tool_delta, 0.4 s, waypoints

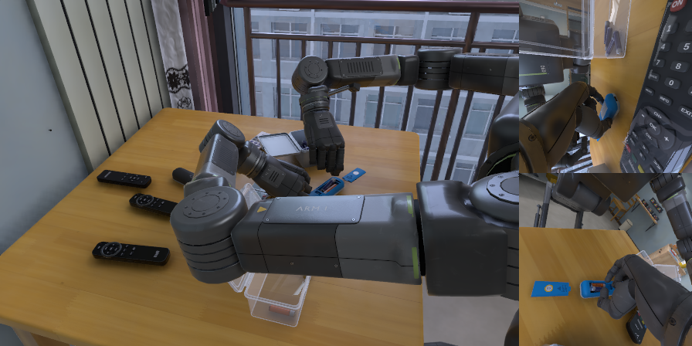R 130 524 733, -2 99 -13, 24 -12 -96, 4, tips 17 33 106, 18 61 108, 6 43 74, -10 40 66, -22 39 60. L 63 555 670, 48 76 44, -68 0 73, 13, tips 12 -33 122, 14 -78 123, 7 -45 63, -10 -43 56, -22 -42 51. Base. Camera 573, -3 58 82, 100 5 0

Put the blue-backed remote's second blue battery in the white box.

R507497509510502444502t500499500i499501500m500500500r500500500l500500500 L503497505501501500487t509457474i511558473m500500500r500501500l500500500 B500500500
